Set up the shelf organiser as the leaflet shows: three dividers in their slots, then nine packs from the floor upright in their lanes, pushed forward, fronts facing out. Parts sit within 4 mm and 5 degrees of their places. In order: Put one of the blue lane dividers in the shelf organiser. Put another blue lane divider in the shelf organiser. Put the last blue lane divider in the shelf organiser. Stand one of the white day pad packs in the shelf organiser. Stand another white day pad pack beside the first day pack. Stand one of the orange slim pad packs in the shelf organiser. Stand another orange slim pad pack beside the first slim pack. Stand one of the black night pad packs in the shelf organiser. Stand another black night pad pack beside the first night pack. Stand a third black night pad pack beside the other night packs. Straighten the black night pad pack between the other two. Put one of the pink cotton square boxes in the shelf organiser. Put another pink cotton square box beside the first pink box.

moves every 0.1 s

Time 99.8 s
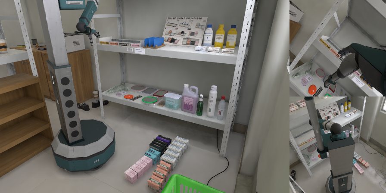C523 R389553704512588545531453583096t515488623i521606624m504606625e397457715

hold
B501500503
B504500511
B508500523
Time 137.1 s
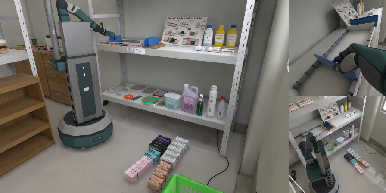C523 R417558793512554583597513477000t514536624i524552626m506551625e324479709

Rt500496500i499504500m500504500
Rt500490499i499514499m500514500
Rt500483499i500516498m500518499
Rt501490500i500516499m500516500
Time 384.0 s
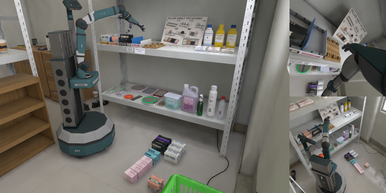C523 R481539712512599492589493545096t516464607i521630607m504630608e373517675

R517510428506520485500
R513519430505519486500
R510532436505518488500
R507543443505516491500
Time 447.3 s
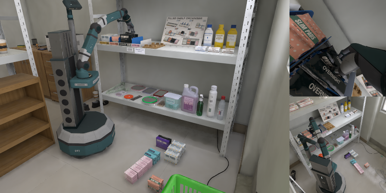C523 R466550779510597480545513588019t514530625i521564626m504563625e393527702

R500499500
R500501500
R500503501t501500499i500500499m500502500
R500502502t501495500i500505500m500507501
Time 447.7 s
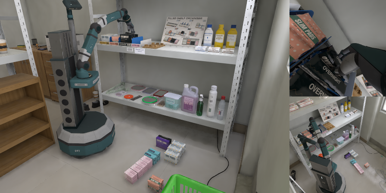C523 R466550779510598480545513588020t515529625i521565626m504564625e393527702

R501501502t500492500i500508500m500510501
R501501502t500492500i500508500m500509500
R501500502m500505500
hold
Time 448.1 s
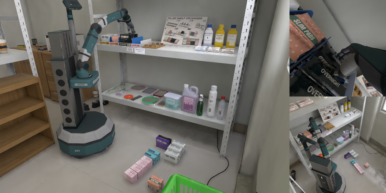C523 R466550780510598480545513588037t515521625i521573626m504573625e394528703

hold
Rt500501500
Rt500501500i500499500m500499500
hold
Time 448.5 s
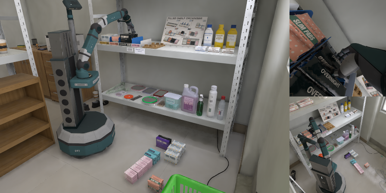C523 R466550780510598480545513588037t515521624i521573626m504573626e394528703

hold
R500497500
R500492501
R499485501500499500500
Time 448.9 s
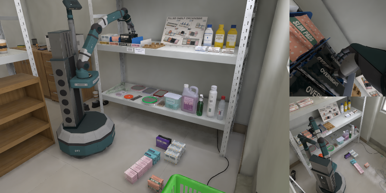C523 R466548780510598480545513588036t515521624i521572626m504572626e395529704

R498479501500499499500t500495500i500505500m500505500
R499473501502500498500t500493500i500507500m500507500
R499471501503500497500
R499475500503500497500
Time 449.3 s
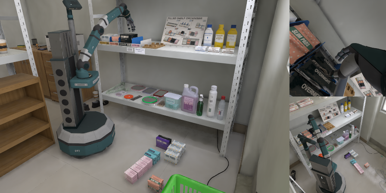C523 R466537781514598484545509589048t515515624i521579626m504579626e398532708

R499483499502500498500
R500492499501500499500
hold
hold
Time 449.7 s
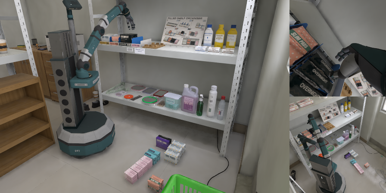C523 R466534781515598485545507589050t515515624i521579626m504579626e399533709

hold
hold
R501503500499500501500t500505500i500495500m500495500
R501508499498500502500i500497500m500498500
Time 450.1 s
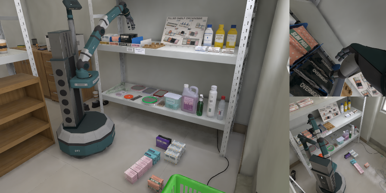C523 R466534781514598484545508589046t515516625i521577626m504577626e400534709

R502515499497500503500i500495500m500495500
R502519499497501503500t500504499i500497499m500498499
R502519499498501502500t500499500i500499500m500499500
R500515499499500501500t500501500i500499500m500499500
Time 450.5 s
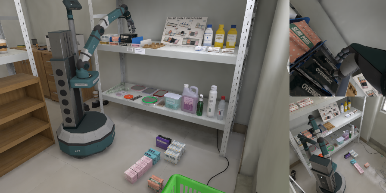C523 R467542780511598481545513588040t515520624i521574625m504575625e399532708

R499512499t500499500
R500511501
R501510501
R501508501
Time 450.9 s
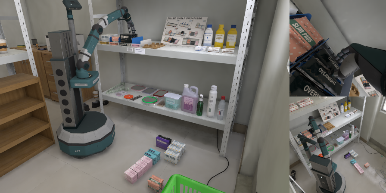C523 R467547780510597480545513588039t515519624i521573626m504574625e396530705

R500509500
R500509500
R499508500t500501501
R500506500
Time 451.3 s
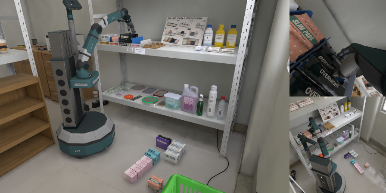C523 R467550780510597480545513588039t515519624i521573626m504574625e395529704

Rt500501500
hold
hold
hold
hold
